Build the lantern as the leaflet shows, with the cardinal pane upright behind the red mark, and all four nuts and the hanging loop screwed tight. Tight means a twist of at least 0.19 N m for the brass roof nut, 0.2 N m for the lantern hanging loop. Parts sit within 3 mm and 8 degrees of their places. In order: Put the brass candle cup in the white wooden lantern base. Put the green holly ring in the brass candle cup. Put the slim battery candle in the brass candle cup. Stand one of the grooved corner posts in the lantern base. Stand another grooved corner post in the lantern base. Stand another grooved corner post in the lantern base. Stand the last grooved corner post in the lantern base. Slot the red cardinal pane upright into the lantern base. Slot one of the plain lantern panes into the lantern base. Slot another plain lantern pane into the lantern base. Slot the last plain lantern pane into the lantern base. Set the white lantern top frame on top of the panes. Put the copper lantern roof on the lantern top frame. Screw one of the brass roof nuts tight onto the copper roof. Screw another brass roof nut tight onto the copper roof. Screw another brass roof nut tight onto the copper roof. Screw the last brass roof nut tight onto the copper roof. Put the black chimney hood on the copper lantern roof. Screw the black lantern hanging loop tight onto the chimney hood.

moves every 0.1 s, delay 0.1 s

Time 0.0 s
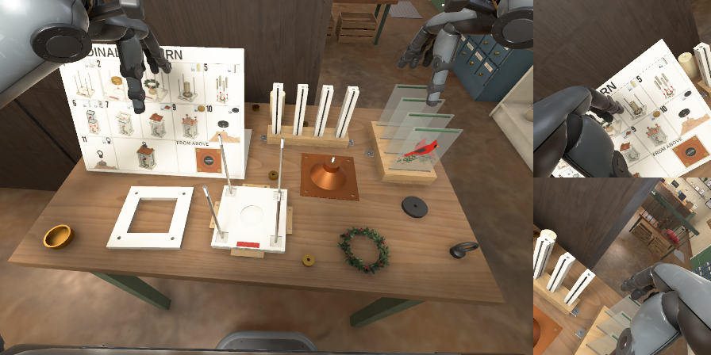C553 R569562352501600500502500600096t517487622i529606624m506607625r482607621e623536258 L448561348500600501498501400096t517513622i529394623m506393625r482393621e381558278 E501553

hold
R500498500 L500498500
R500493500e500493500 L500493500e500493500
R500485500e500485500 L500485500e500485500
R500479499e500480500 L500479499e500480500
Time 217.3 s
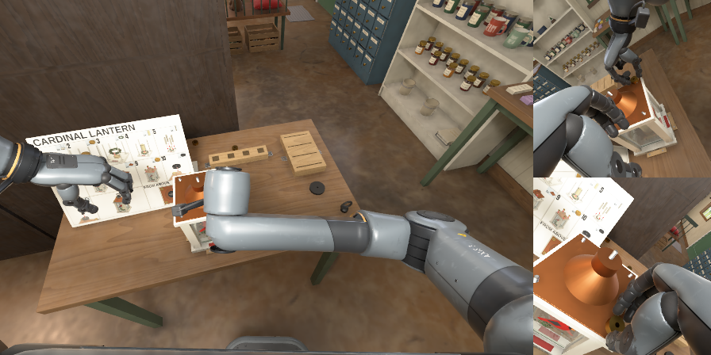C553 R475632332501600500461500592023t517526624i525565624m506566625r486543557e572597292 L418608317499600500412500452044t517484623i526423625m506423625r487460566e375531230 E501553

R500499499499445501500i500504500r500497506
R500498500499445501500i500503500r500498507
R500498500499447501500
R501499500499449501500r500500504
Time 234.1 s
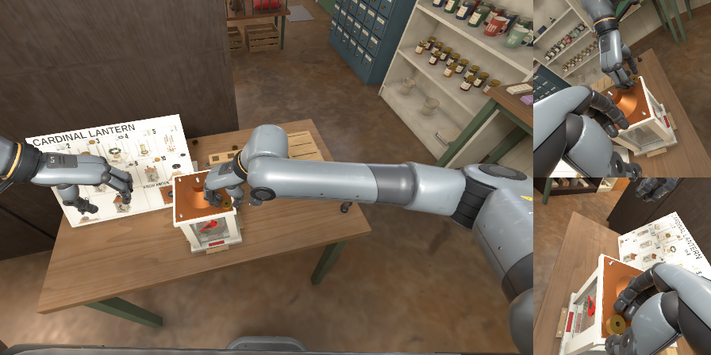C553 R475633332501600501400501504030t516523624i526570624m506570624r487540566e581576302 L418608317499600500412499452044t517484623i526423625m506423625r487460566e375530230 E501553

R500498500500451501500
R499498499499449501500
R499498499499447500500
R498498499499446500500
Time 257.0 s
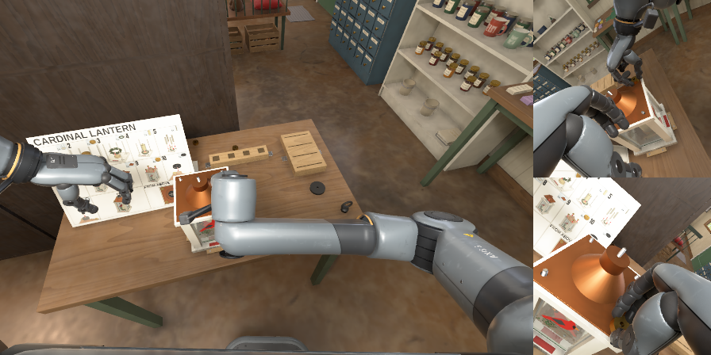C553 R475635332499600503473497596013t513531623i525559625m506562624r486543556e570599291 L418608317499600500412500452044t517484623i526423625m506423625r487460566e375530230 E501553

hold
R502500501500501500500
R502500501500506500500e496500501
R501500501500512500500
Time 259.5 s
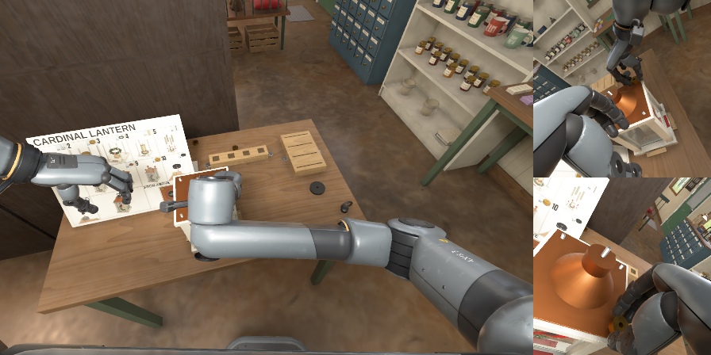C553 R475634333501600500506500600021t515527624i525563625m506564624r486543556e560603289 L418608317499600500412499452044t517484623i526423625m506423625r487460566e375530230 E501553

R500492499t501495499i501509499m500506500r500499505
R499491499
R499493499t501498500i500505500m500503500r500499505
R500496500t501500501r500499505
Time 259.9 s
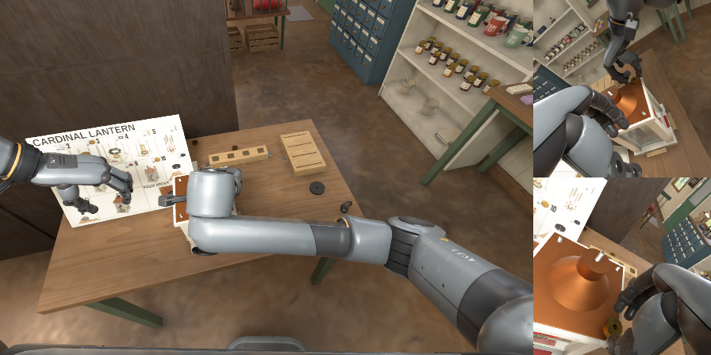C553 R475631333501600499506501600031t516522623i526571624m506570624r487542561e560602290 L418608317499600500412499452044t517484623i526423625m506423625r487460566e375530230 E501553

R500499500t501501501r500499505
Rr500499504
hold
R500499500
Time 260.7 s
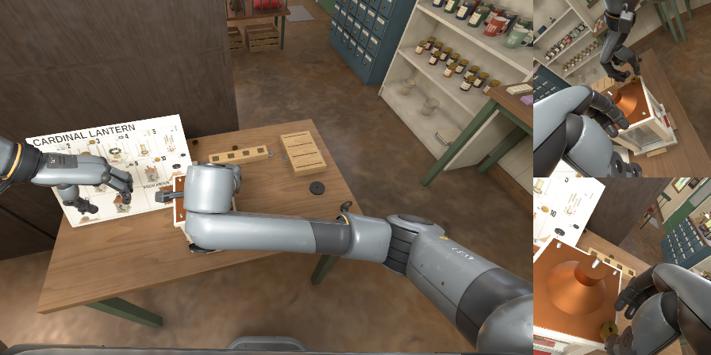C553 R475627333501600499506501600031t517523624i526571624m506570625r487541567e559601291 L418608317499600500412499452044t517484623i526423625m506423625r487460566e375530230 E501553

R500493500
hold
hold
B501500499
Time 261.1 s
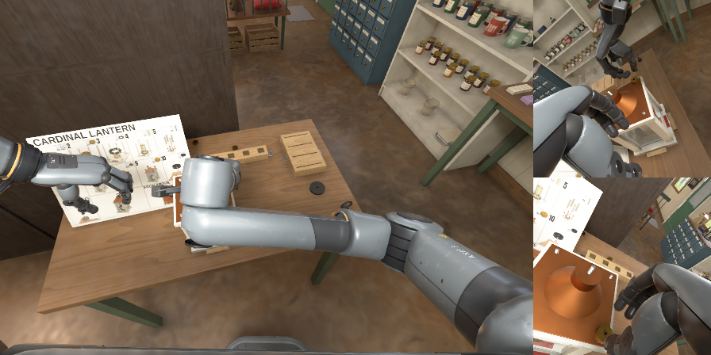C553 R475625333501600499505501600031t517523624i526571624m506570625r487541567e559601291 L418608317499600500412499452044t517484623i526423625m506423625r487460566e375530230 E501553

B508500491
B520500477
R502501503 B533499459
L503502508 B545498445
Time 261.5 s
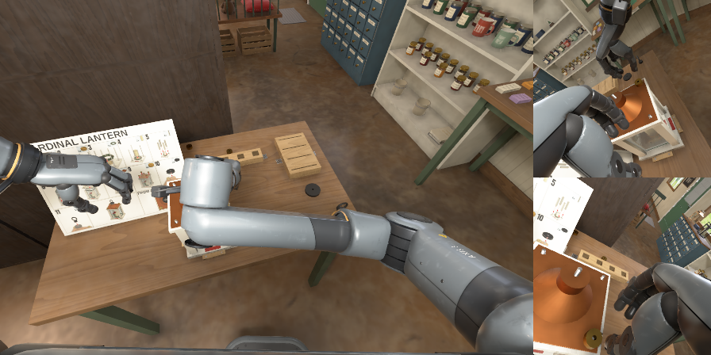C553 R475624333501600500505500600031t517523624i526571624m506570625r487541567e558601293 L418608318500600501412500452044t517484623i526423625m506423625r487460566e376531227 E501553

B554497435
R503502506 B559496432
L502500502 B559496432
B554497438
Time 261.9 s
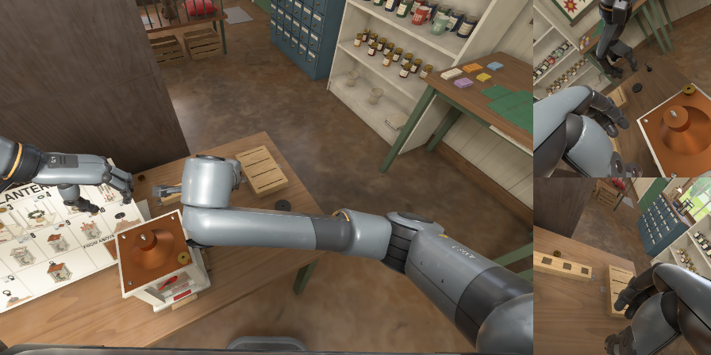C553 R475625332501600499506501600031t517523624i526571624m506570625r487541567e557601288 L418609317499600500412499452044t517484623i526423625m506423625r487460566e375530223 E501553

B547498447
B537498459
B524499473
L499499495 B510500490
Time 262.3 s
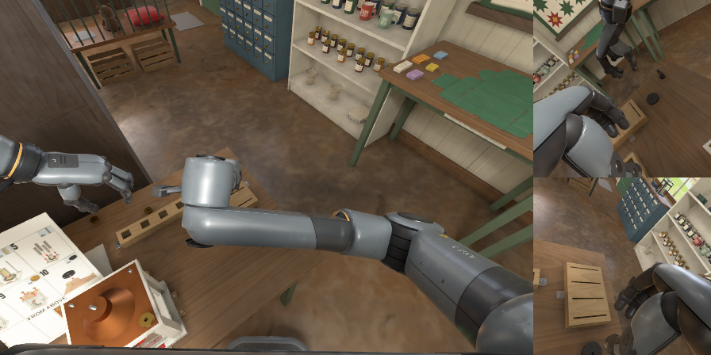C553 R475625332500600499505501600031t517523624i526571624m506570625r487541567e558601289 L418609317499600499412499452044t517484623i526423625m506423625r487460566e374530227 E501553

R498498494 L498498493 B502500505
B500500514
R498498496 B501500522
B503500529
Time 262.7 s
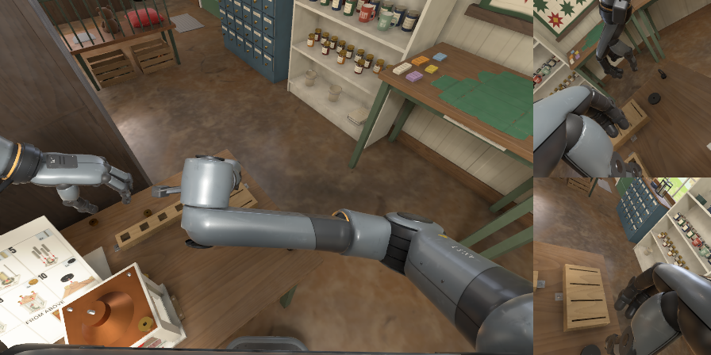C553 R475624333501600500505500600031t517523624i526571624m506570625r487541567e559601293 L418608318499600501412500452044t517484623i526423625m506423625r487460566e375531231 E501553

L500501504 B504500537
R500501503 L500501503 B505500545
L499500499 B505500552
B506500559
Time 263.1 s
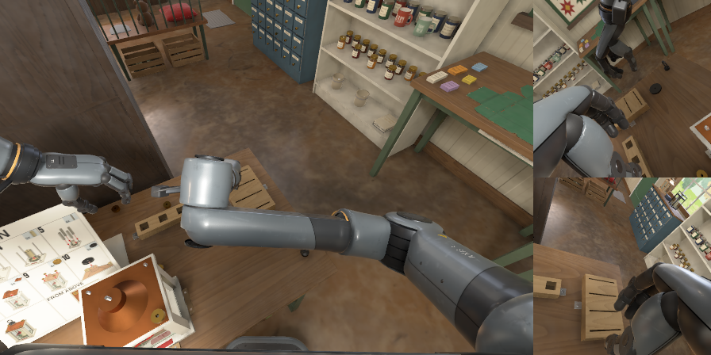C553 R474625332501600499506501600031t517523624i526571624m506570625r487541567e560601289 L418608317499600500412499452044t517484623i526423625m506423625r487460566e375530231 E501553

R498499497 B506500565
B507500571
L500500501 B507500575
B508500579
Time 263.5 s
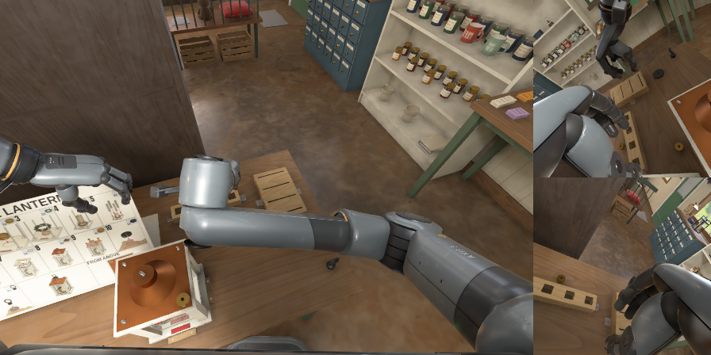C553 R474625332501600499506501600031t517523624i526571624m506570625r487541567e560601289 L417608317499600500412499452044t517484623i526423625m506423625r487460566e375530232 E501553

B508500582
B508500584
B508500584
B508500584
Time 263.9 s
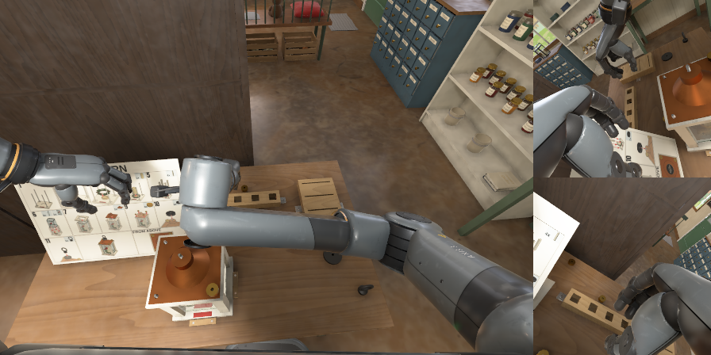C553 R474625332501600499505501600031t517523624i526571624m506570625r487541567e558601291 L417608317499600500412499452044t517484623i526423625m506423625r487460566e375530229 E501553

B508500583
B508500581
B508500578
B508500574
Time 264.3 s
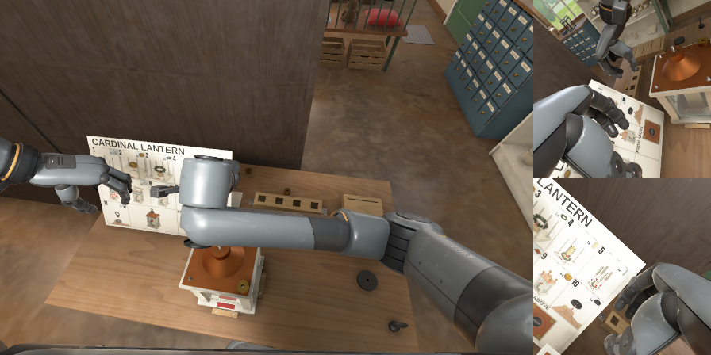C553 R474625332501600499506501600031t517523624i526571624m506570625r487541567e558601291 L417608317499600500412499452044t517484623i526423625m506423625r487460566e375530229 E501553

B507500570
B506500564
B506500557
B506500549
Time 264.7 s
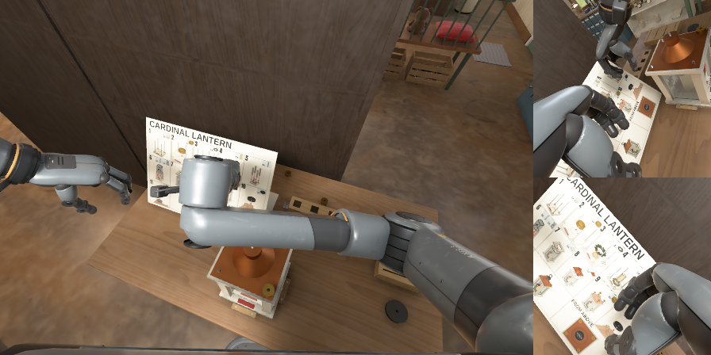C553 R474625332501600499506501600031t517523624i526571624m506570625r487541567e558601291 L417608317499600500412500452044t517484623i526423625m506423625r487460566e375531229 E501553

L502500500 B505500542
B503500534
R501500500 B502500525
B502500516
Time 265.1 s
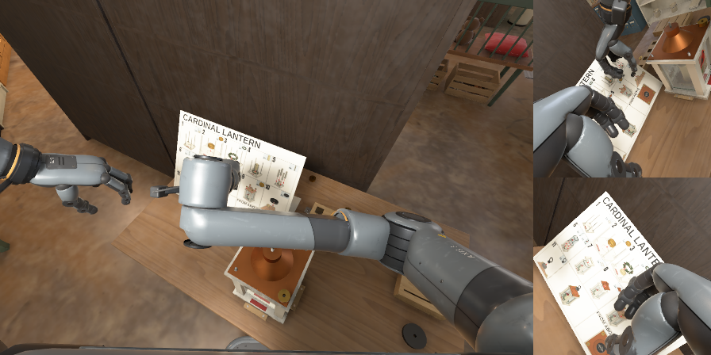C553 R474625332501600499505501600031t517523624i526571624m506570625r487541567e558601291 L418608317499600500412500452044t517484623i526423625m506423625r487460566e375530229 E501553

R502500500 L501499500 B501500507
hold
hold
hold
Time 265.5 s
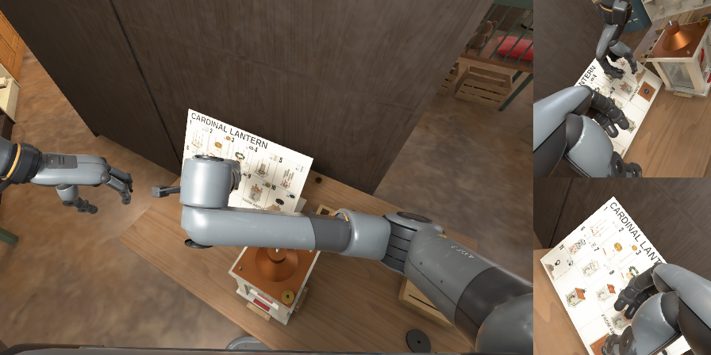C553 R475625333501600499505501600031t517523624i526571624m506570625r487541567e558601291 L418608317499600500412499452044t517484623i526423625m506423625r487460566e375530229 E501553

L500500500
hold
hold
R508493506500498500500t500499500i500501500m500502500
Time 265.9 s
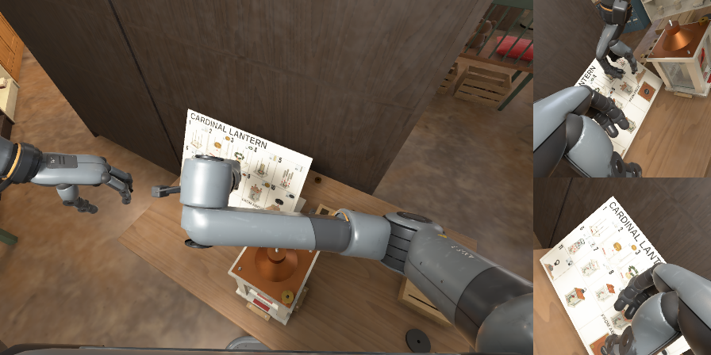C553 R475625333501600499505501600031t517523624i526571624m506570625r487541567e559601291 L418608317499600500412499452044t517484623i526423625m506423625r487460566e375530230 E501553

R517486513500496500500t500493500i501507500m500507500
R529484521500493500500t500492500i501508500m500508500
R539485529500491500500
R545486533500489500500
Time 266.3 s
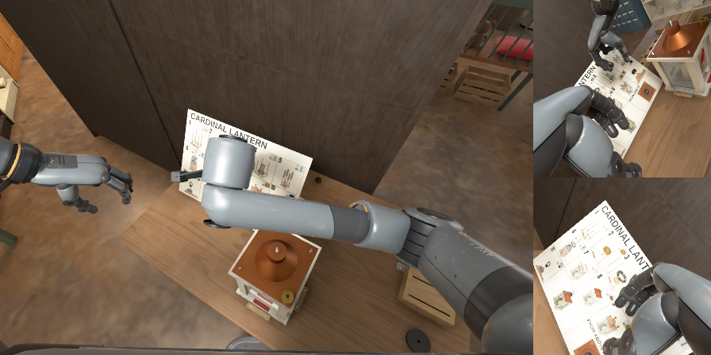C553 R486619341501600499496501600045t517516624i526578624m506578625r487541567e570598292 L418608317499600500412500452044t517484623i526423625m506423625r487460566e375530230 E501553

R546486535500488500500e543485496
R547486535500489500500e541483495
R547487535500489500500e537482494
R547489536500489501500
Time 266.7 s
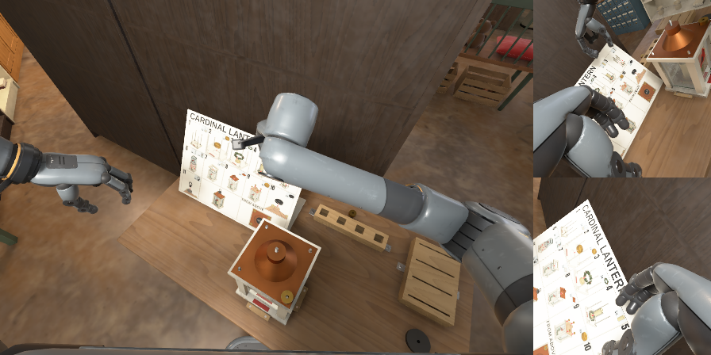C553 R507613356501600499478501598047t517515624i526579624m506578625r487541567e587591290 L418608317499600500412499452044t517484623i526423625m506423625r487460566e375530230 E501553

R547493536500489501500
R546505534500489500500
R543518532501489500500
R536534527501491500500
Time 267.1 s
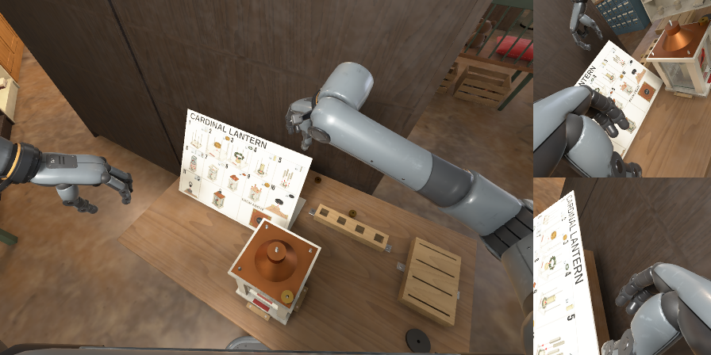C553 R529616373501600500460500592047t517515624i526579624m506578625r487541567e597586286 L418608317499600500412499452044t517484623i526423625m506423625r487460566e375530230 E501553

R529546522500493500500
R524552518500495500500
R521554516501495500500
R521555516501495500500
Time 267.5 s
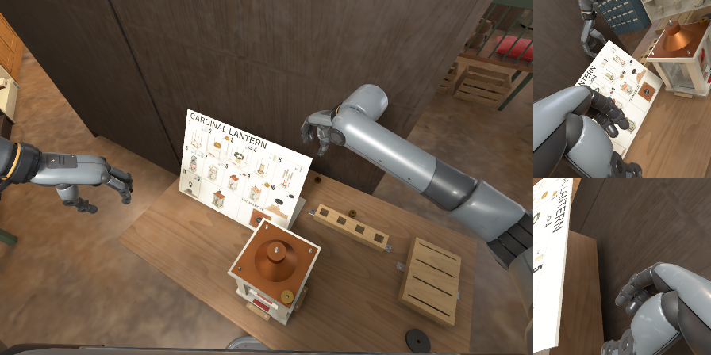C553 R538635380501600500453501588047t517515624i526579624m506578625r487541567e597589283 L418608317499600500412499452044t517484623i526423625m506423625r487460566e375530230 E501553

R520555515500495500500
R518557513500495500500
R515557512501496500500
R511555508
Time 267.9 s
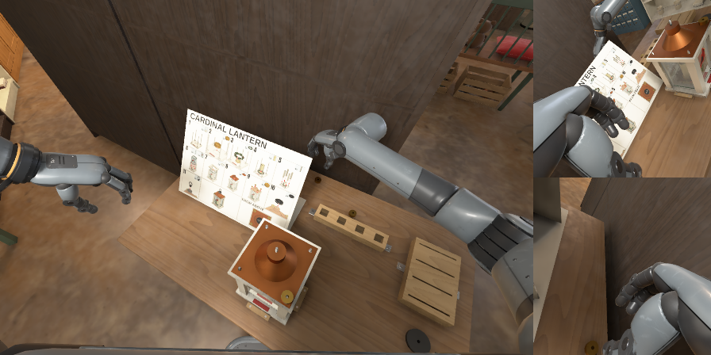C553 R547660386500600500447500585047t517515624i526579624m506578625r487541567e591593285 L418608317499600500412499452044t517484623i526423625m506423625r487460566e375530230 E501553

R506549504501498499500
R501538501
R499526500500500500500
R499514499
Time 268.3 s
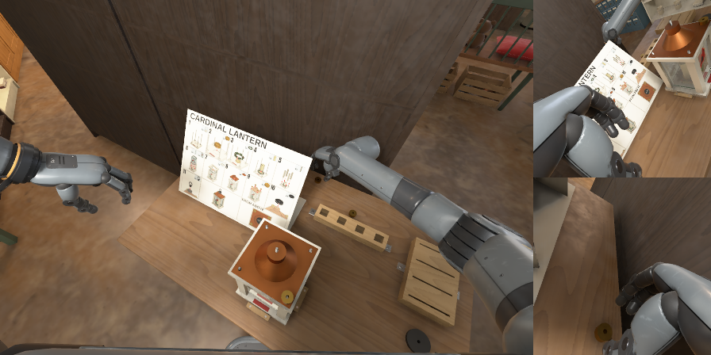C553 R549676387500600500446500584047t517515624i526579624m506578625r487541567e583597287 L418608317499600500412499452044t517484623i526423625m506423625r487460566e375530230 E501553

hold
hold
hold
R500507500t500504500i500498500m500497500
R500514500t500506500i500495500m500495500
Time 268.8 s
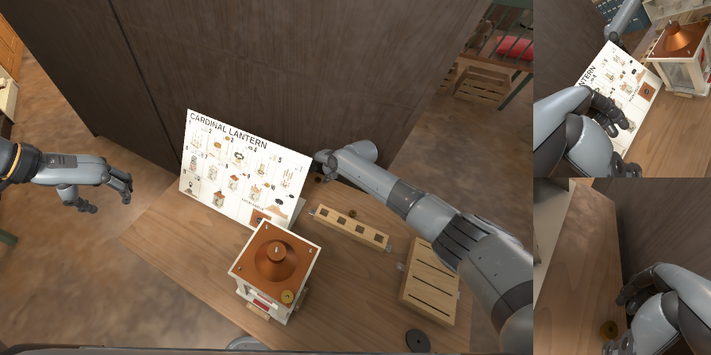C553 R549678387500600500446500584047t517515624i526579624m506578625r487541567e581597288 L418608317499600500412499452044t517484623i526423625m506423625r487460566e375530230 E501553

R499515500t500506500m500495500
R499512500t500505500i500496500m500495500
R500507500t500504500i500496500m500495500
Rt500504500i500496500m500495500
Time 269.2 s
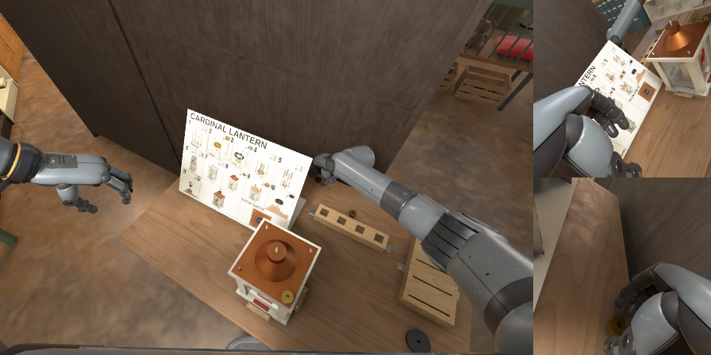C553 R549684387500600500446501584035t517522624i526574624m506572625r487541567e577598289 L418608317499600500412499452044t517484623i526423625m506423625r487460566e375530230 E501553

Rt500504500i500496500m500495500
Rt500504500i500496500m500495500
Rt500505500i500496500m500495500
Ri500496500m500495500
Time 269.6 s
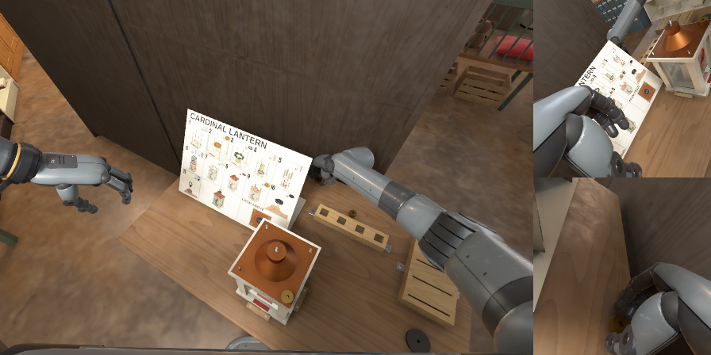C553 R549684387500600500446500584025t517526624i526569624m506566625r487541567e577598289 L418608317499600500412499452044t517484623i526423625m506423625r487460566e375530230 E501553

Rt500504500i500496500m500495500
Rt500500499i500496501m500499500
hold
Ri500495500m500501499
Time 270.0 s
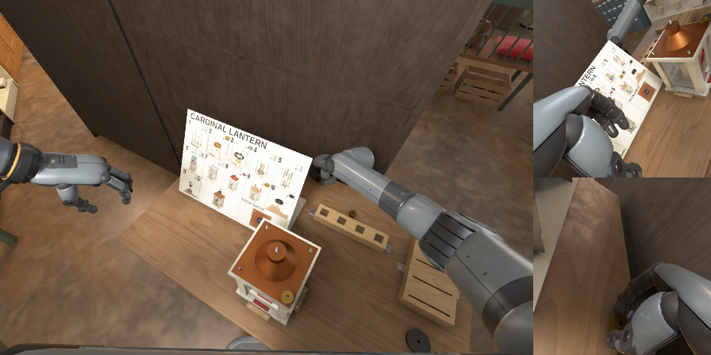C553 R549684387501600500446500584020t517528624i525565625m506563625r487541567e577598289 L418608317499600500412499452044t517484623i526423625m506423625r487460566e375530230 E501553

Rt500504499i500498499m500497499
Rt501509498i500497498m500495498r500500498
Rt501512498i500497499m500494499r500500497
Ri500496499m500496499
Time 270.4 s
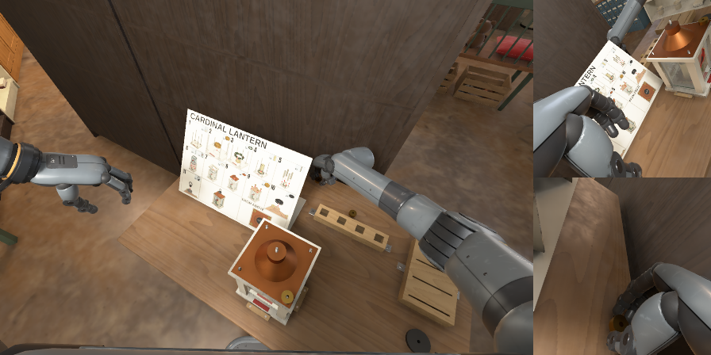C553 R549684387501600500446500584018t517528623i525563624m506562624r487541566e577598289 L418608317499600500412499452044t517484623i526423625m506423625r487460566e375530230 E501553

Rt501509498r500500497
Ri500495498m500495498r500500497
R501495496500497500500t501509498
R502486489500492500500r500500497
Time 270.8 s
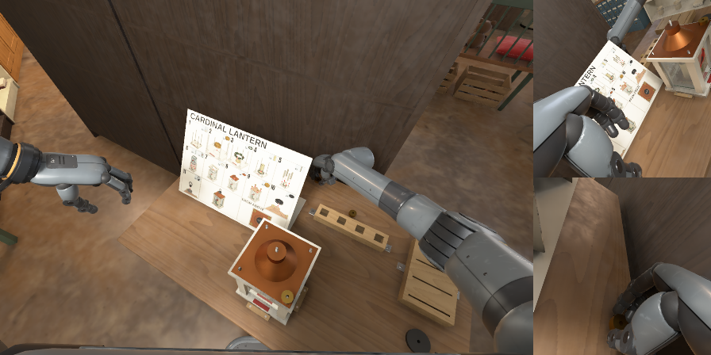C553 R549684387501600500446500584017t517529623i525563625m506562625r487541562e579598288 L418608317499600500412499452044t517484623i526423625m506423625r487460566e375530230 E501553

R506477478500485500500e536491487
R509472466500478500500t501511497i500494499m500494498r500500497
R510469458500473500500t501513496m500493497
R510469455499470500500r500501498
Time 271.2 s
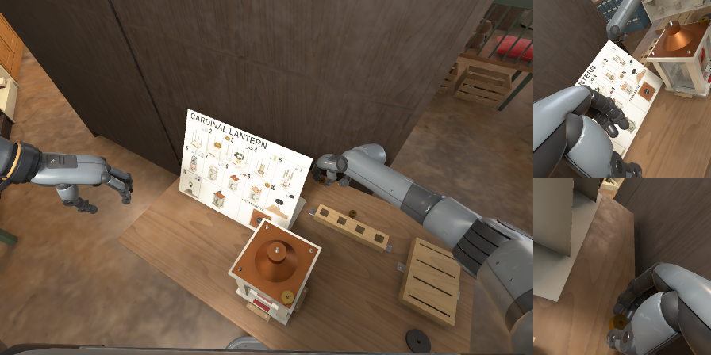C553 R551674376501600501426500567017t517529623i525563624m506562625r487541559e596593280 L418608317499600500412499452044t517484623i526423625m506423625r487460566e375530230 E501553

R510469454499469500500r500501498
R509469454499469501500t500512497i499493498
R509469454498469501500
R510469454498469500500r500501499
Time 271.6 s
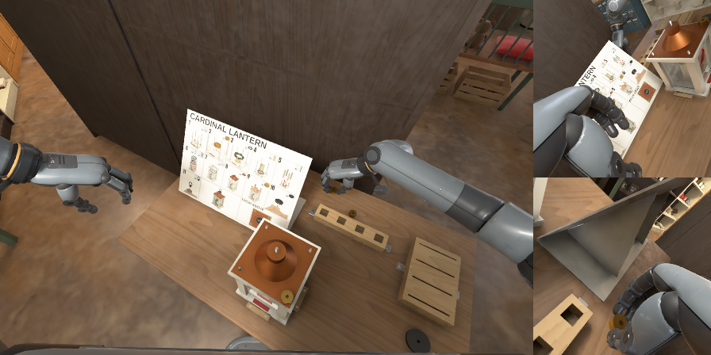C553 R556658354501600502403501523016t517530623i525563625m506562624r487542557e609585272 L418608317499600500412499452044t517484623i526423625m506423625r487460566e375530230 E501553

R510469455498469500500
R509469456498469501500
R504471459499469501500e512480494
R496474464499469500500
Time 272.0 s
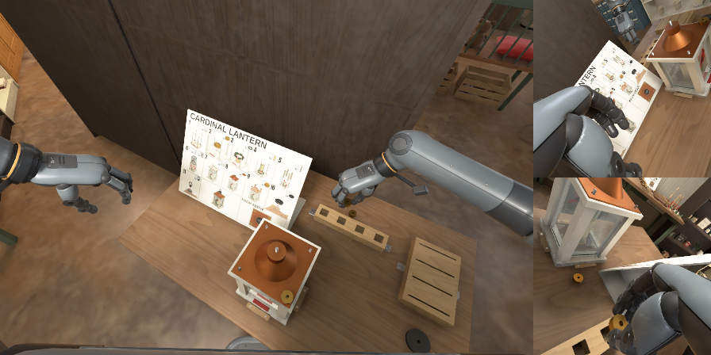C553 R559647337501600502402501483016t517530623i525563625m506562624r486543556e616576266 L418608317499600500412499452044t517484623i526423625m506423625r487460566e375530230 E501553

R485477471499469500500
R475480478498469500500
R465482485498469500500
R458484490499469500500
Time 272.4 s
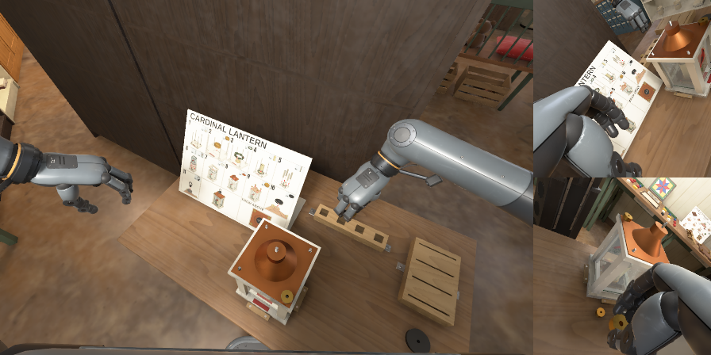C553 R551637326500600501420501441016t517530623i525563625m506562624r486543556e613576272 L418608317499600500412499452044t517484623i526423625m506423625r487460566e375530230 E501553

R454485492499469500500
R453486493500469500500
R454486493500470500500
R454486492500470500500e460498537
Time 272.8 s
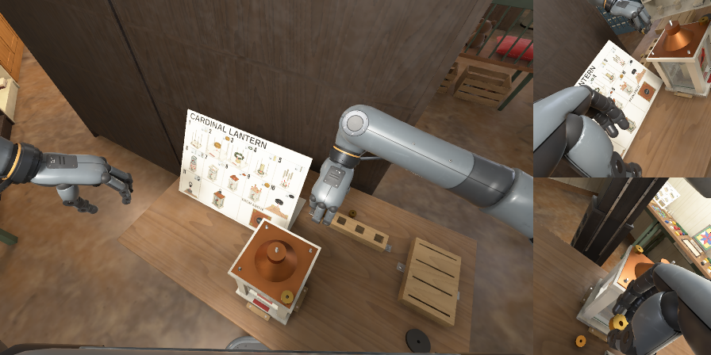C553 R529630322499600500460500408016t517530623i525563625m506562624r486543556e599579288 L418608317499600500412499452044t517484623i526423625m506423625r487460566e375530230 E501553

R454486492500470500500e459485539
R455486493500470500500e457473539
R457491493500471500500e455469535
R459498493500473500500e453473528
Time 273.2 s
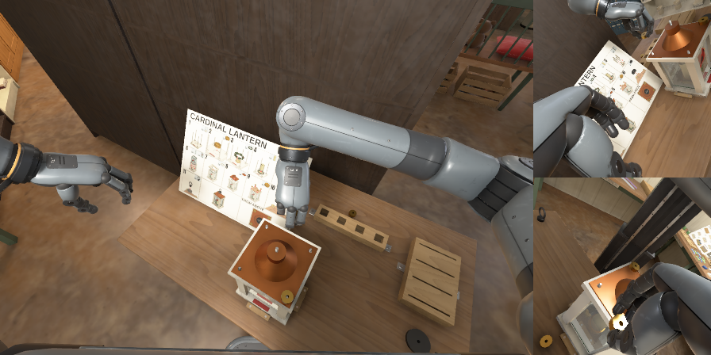C553 R511625320500600500499500400016t517530623i525563625m506562624r486543556e580570304 L418608317499600500412499452044t517484623i526423625m506423625r487460566e375530230 E501553

R469507494500480500500e462485517
R484515497500490500500e477498507
R496515499500496501500
R501507500
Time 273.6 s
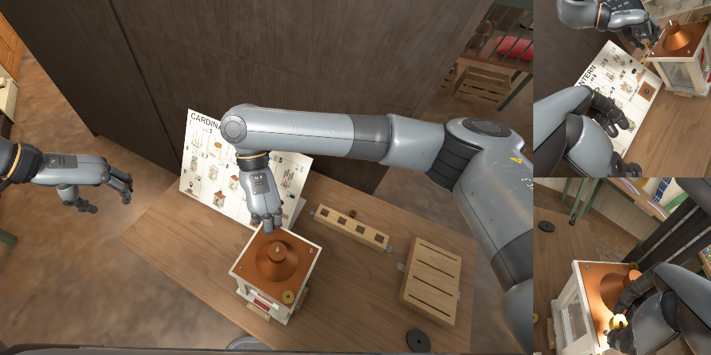C553 R500629318500600499524499403016t517530623i525563625m506562624r486543556e570567309 L418608317499600500412500452044t517484623i526423625m506423625r487460566e376530230 E501553

hold
hold
hold
hold
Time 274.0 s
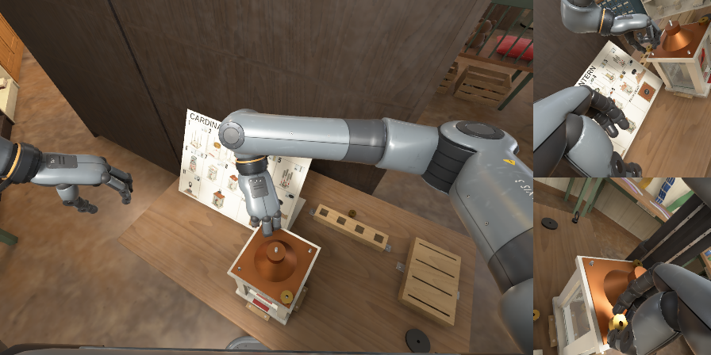C553 R500630318499600500524500403016t517530623i525563625m506562624r486543556e569567309 L418608317499600500412499452044t517484623i526423625m506423625r487460566e375530230 E501553

hold
R500500500
hold
hold
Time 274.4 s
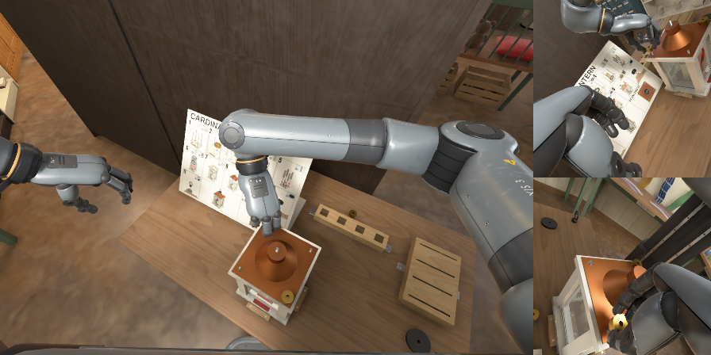C553 R500630318499600500524500403016t517530623i525563625m506562624r486543556e569567309 L418608317499600500412499452044t517484623i526423625m506423625r487460566e375530230 E501553

hold
hold
R500501500
R500503500
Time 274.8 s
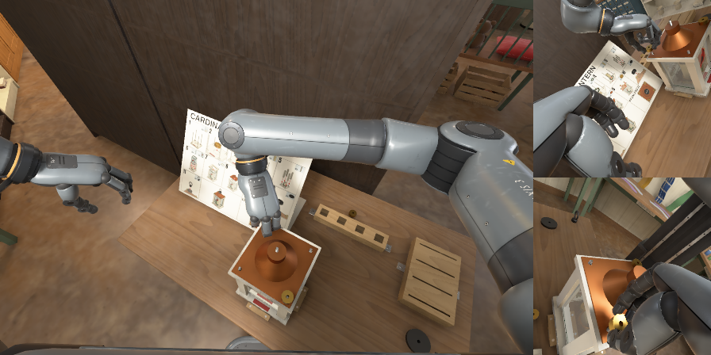C553 R500631318499600500524500403016t517530623i525563625m506562624r486543556e569567309 L418608317499600500412499452044t517484623i526423625m506423625r487460566e375530230 E501553

R501504500
R501505500
R500505500
R499505500
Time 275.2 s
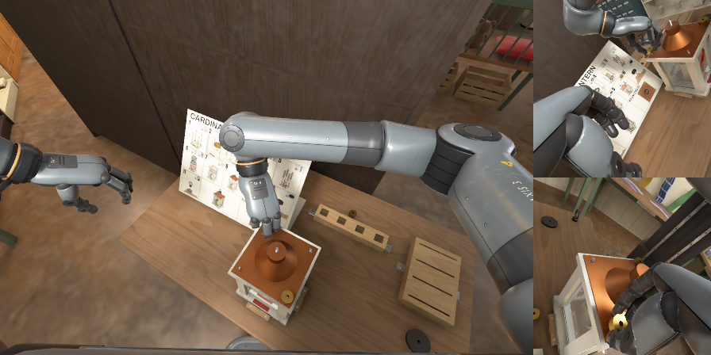C553 R500633318499600499524500403016t517530623i525563625m506562624r486543556e569568308 L418608317499600500412499452044t517484623i526423625m506423625r487460566e375530230 E501553

R500504500
Rt502512497
R500500500
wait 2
R500500500500505500500t501513496m500493497
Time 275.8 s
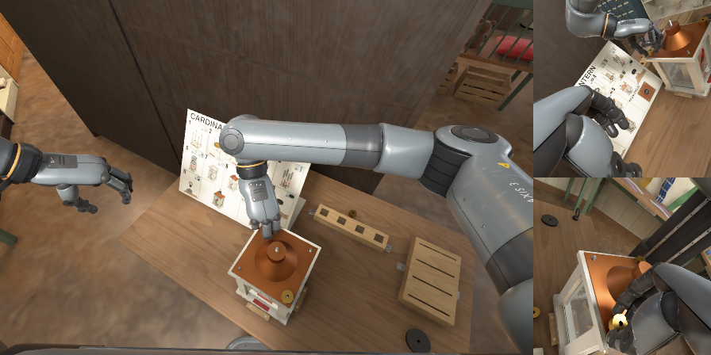C553 R500634318499600499524500403016t517529623i525563625m506562624r486543556e569569308 L418608317499600500412499452044t517484623i526423625m506423625r487460566e375530230 E501553

R500500500500511500500t501514496i499493498
R500500500500520500500
R500500500500530500500
R500500500500540500500e529502490
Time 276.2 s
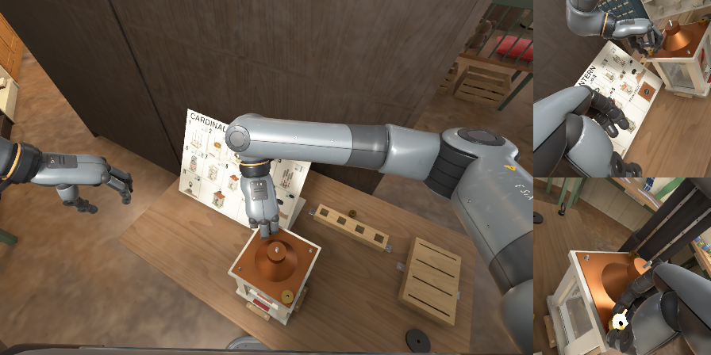C553 R500634318500600500502500400016t517530623i525563625m506562624r486543556e575570306 L418608317499600500412499452044t517484623i526423625m506423625r487460566e375530230 E501553

R499501500500547500500
R499500500500550500500
R500500500500551500500
R499501500500551500500e539497476
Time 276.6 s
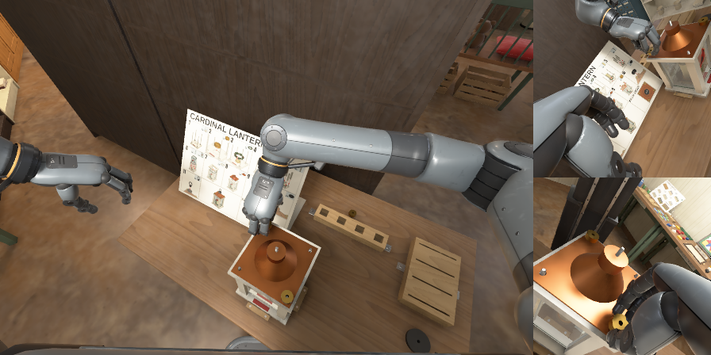C553 R500634318500600500436500423016t517530623i525563625m506561624r486543556e591571298 L418608317499600500412499452044t517484623i526423625m506423625r487460566e375530230 E501553

R499501501500551500500
R500501501501550500500
R500501501501549501500
R499501501500549501500
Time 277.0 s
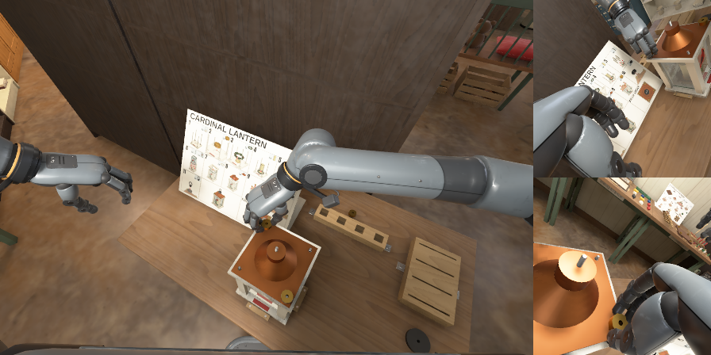C553 R500634318501600500401501488016t517530623i525563625m506561624r486543556e604570288 L418608317499600500412500452044t517484623i526423625m506423625r487460566e375530230 E501553

R499501501500549501500e509533471
R499501501501549500500
R499501500501551500500
R499501501501552500500
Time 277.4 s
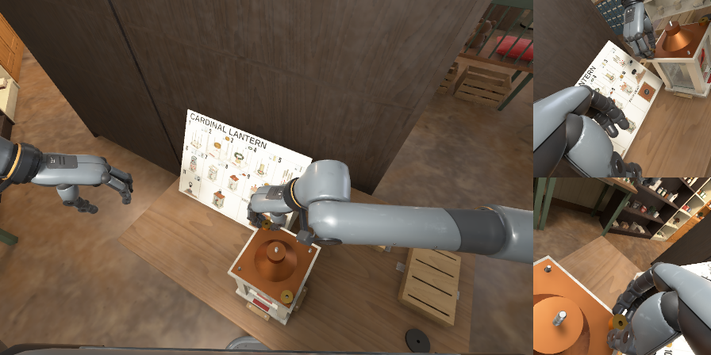C553 R500634318500600499418501557016t517529623i525563625m506561624r486543556e604587276 L418608317499600500412499452044t517484623i526423625m506423625r487460566e375530230 E501553

R499501501500552499500
R499501501500552499500e459542496
R499501501500551499500
R500501501500546499500
